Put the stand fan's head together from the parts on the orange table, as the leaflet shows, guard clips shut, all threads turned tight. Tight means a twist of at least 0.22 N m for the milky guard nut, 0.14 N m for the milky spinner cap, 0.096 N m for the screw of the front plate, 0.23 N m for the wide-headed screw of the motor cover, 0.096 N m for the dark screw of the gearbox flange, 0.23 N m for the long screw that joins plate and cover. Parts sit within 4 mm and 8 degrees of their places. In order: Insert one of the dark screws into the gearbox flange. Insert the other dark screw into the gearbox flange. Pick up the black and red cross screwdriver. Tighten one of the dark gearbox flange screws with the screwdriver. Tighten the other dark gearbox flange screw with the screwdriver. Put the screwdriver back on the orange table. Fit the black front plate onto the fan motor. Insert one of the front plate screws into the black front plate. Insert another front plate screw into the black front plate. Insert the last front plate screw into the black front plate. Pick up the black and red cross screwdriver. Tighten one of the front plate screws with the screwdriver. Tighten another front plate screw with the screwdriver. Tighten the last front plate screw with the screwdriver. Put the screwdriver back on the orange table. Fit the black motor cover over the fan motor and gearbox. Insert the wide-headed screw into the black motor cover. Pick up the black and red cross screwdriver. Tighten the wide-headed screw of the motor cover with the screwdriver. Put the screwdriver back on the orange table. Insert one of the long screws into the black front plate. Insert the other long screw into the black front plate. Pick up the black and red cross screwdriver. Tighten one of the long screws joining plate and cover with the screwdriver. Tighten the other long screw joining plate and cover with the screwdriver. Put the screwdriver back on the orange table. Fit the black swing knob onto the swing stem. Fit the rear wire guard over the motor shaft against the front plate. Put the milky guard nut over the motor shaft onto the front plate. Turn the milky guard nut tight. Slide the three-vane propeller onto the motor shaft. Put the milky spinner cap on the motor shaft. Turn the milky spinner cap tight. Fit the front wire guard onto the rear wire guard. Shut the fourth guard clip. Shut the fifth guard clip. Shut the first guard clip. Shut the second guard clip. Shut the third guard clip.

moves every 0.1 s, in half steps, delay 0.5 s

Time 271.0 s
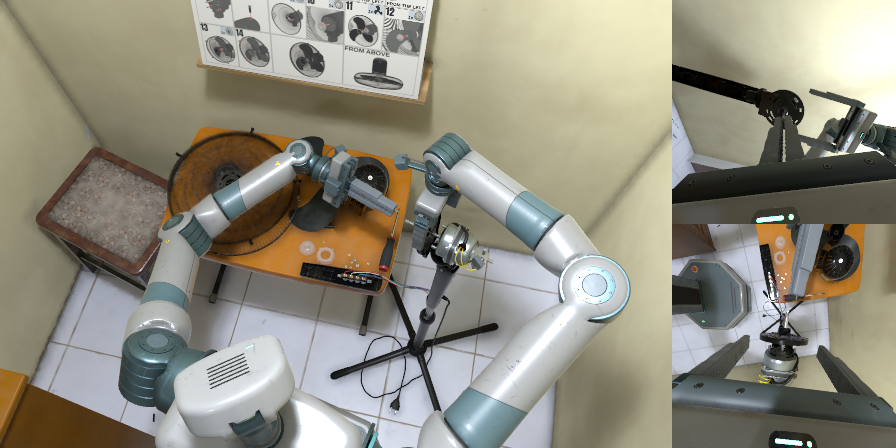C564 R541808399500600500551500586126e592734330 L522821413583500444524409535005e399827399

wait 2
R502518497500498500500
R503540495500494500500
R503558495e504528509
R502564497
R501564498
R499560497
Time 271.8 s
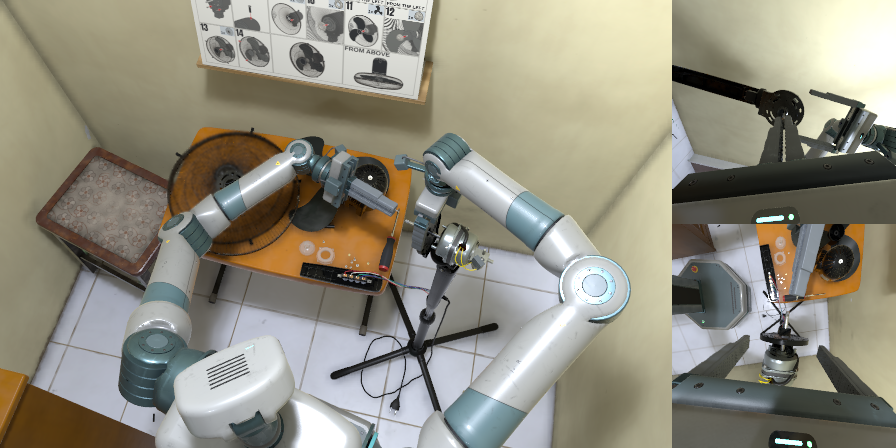C564 R541808399500600500551500586126e592734330 L523821413583500444524409535005e399827399

R499544497
hold
hold
hold
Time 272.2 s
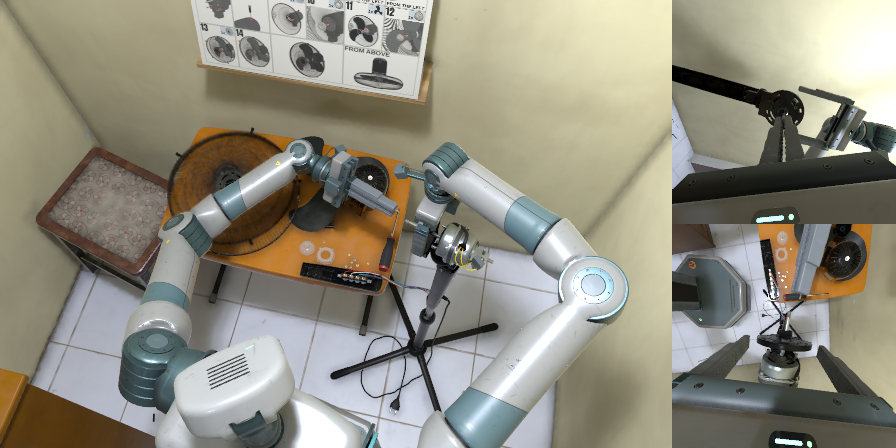C564 R542819398500600500549500587126e593738331 L523821413583500444524409535005e399826399

hold
R499500497500500500492
hold
R499498497500500500492
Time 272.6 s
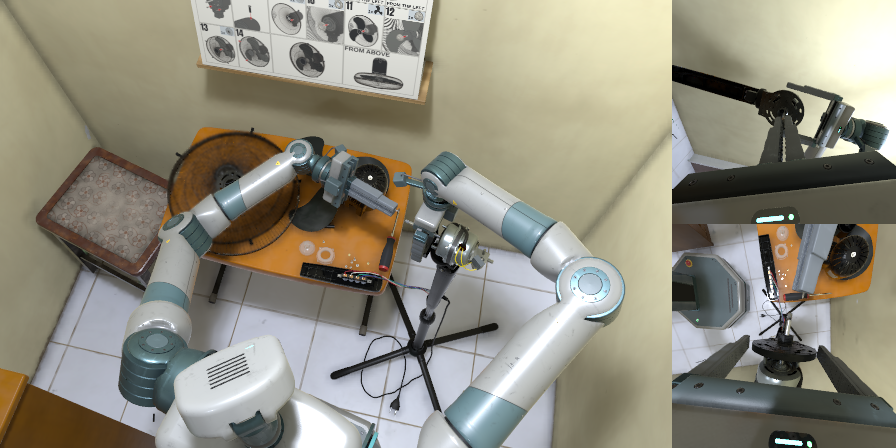C564 R542823398500600500549500587126e593741332 L523821413583500444524409535005e399826399

hold
R499498497500500500492
hold
hold
hold
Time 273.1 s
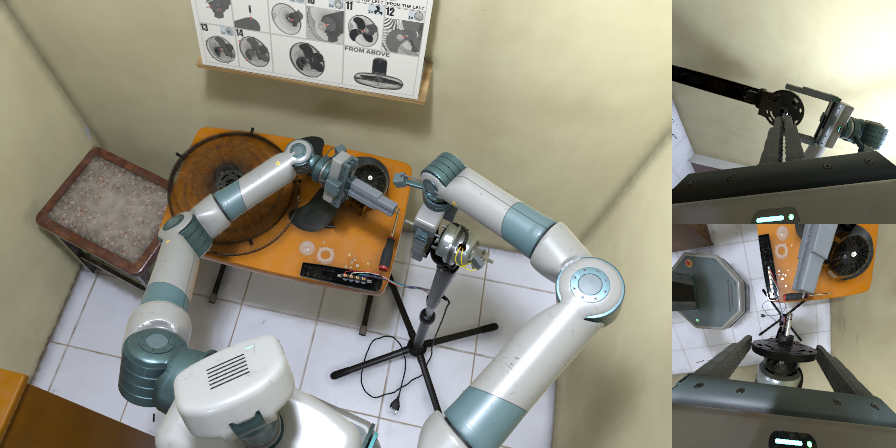C564 R542824398500600500549500587112e593741332 L523821413583500444524409535005e399826399

R501498498506500506492
R501496498509502513500
R501496498512504519500
R504496498512504519500
R506496494510504518500
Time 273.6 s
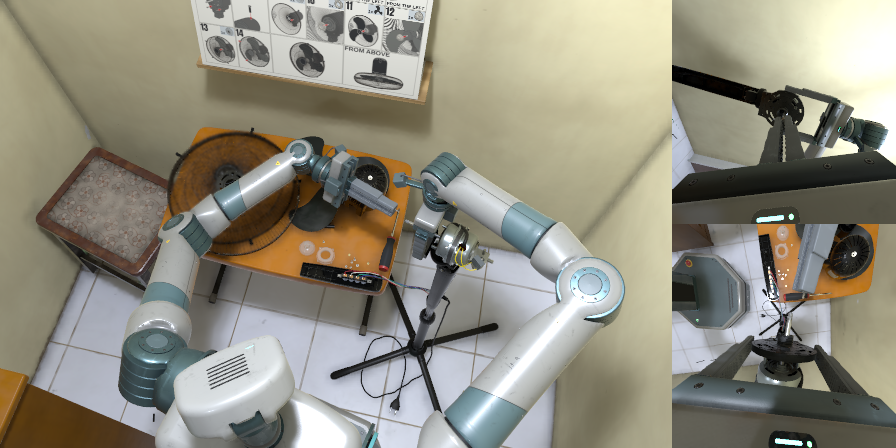C564 R542823398500600500549500587110e593741332 L523821413583500444524409535005e399826399

R509494494509502515500
R513496491
R515496488
R511498490
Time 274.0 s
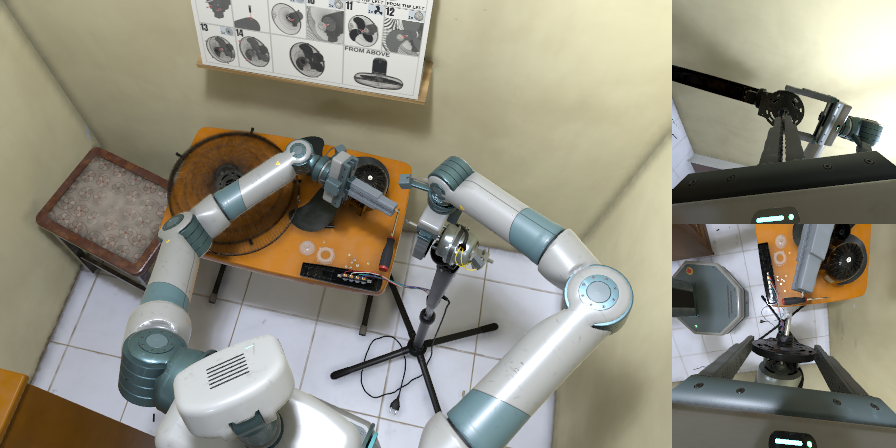C564 R542823398492600505550500587109e598744328 L523821413583500444524409535005e399826399

hold
R502498497
hold
hold
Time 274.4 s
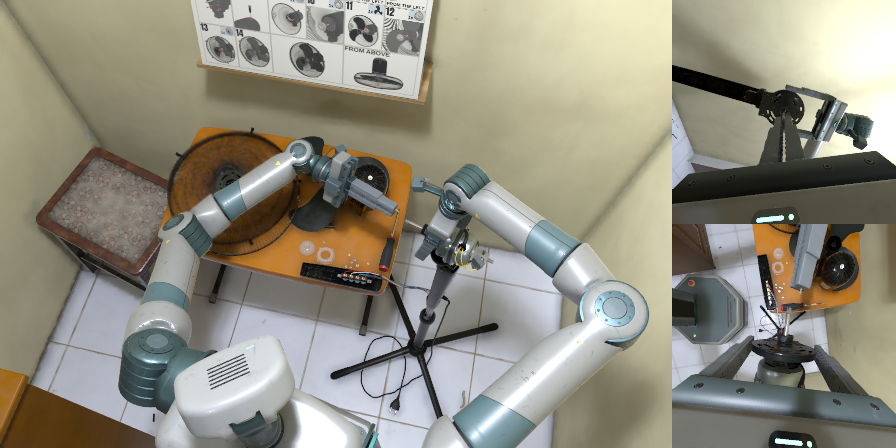C564 R544823397486599509551500586109e603746323 L523821413583500444524409535005e399826399

R503498495
R506498494
R507498493
R509498494
R506498494
R506498494
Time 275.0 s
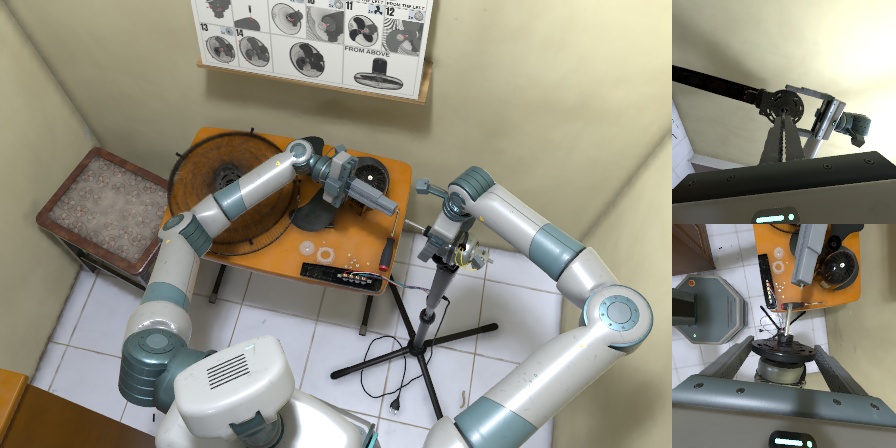C564 R545823397486599509551500586109e603746322 L523821413583500444524409535005e399826399

R506498494
hold
hold
hold
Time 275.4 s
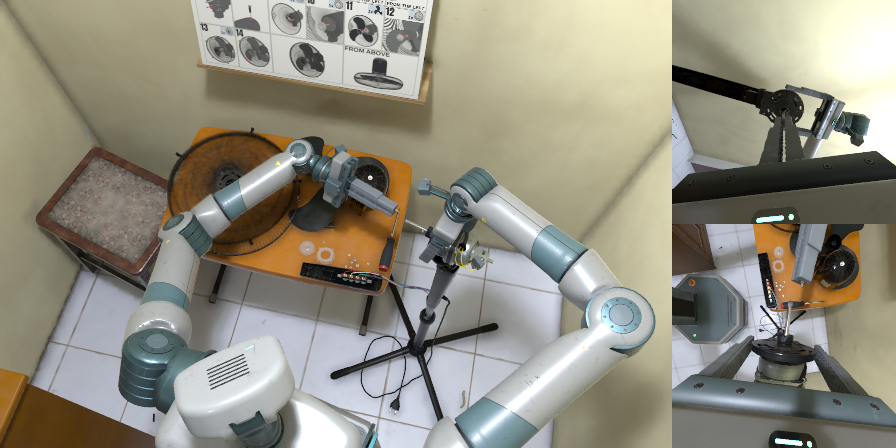C564 R546823396486599509551500586109e604746320 L523821413583500444524409535005e399826399

hold
R502500497
R501500498
R499500497
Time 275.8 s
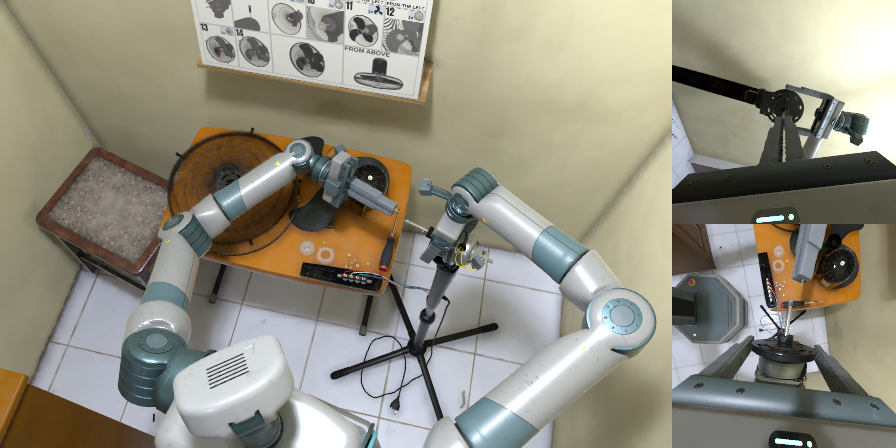C564 R546823396486599509551500586109e604746320 L522821413583500444524409535005e399826399

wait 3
R501500498500500500517
hold
hold
R499498497
hold
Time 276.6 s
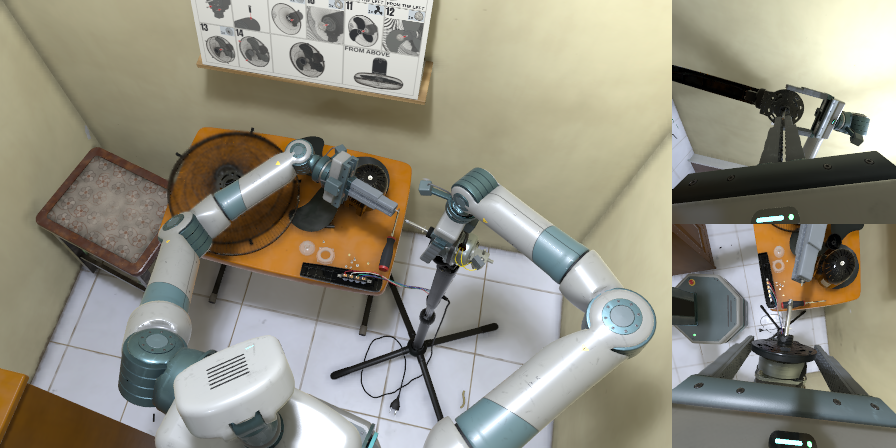C564 R546823396486599509551500586109e604746320 L523821413583500444524409535005e399826399

hold
R517496487495502492500
R534496476491502485500
R548496469486500477500e490474505
R552498466487500475500
R539498475489500479500
